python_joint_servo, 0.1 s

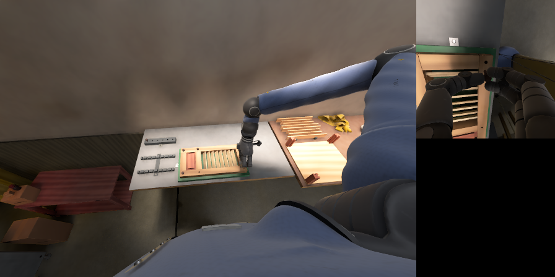R joints 96 57 -125 127 -67 -4 -14, 478 -334 102, -20 3 -98, -96 17 20, 1, tips 0 -13 159, 15 12 160, -15 9 159. Torso joints 929. Base. Head -15 50. Camera 130 -29 840, 61 -16 -77, -26 -97 0
arm.servo_j([1.679, 1.002, -2.184, 2.213, -1.164, -0.062, -0.251])
arm.gripper.move(0.001)
arm.move_thumb(0.000, -0.013, 0.159)
arm.move_index(0.015, 0.012, 0.160)
arm.move_middle(-0.015, 0.009, 0.159)
torso.move(0.929)
base.move(0.000, 0.000, 0.000)
head.move(-0.264, 0.881)

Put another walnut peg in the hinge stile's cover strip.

arm.servo_j([1.638, 1.029, -2.156, 2.207, -1.182, -0.082, -0.278])
arm.gripper.move(0.000)
arm.move_thumb(0.000, -0.009, 0.156)
arm.move_index(0.015, 0.008, 0.158)
arm.move_middle(-0.015, 0.007, 0.158)
torso.move(0.928)
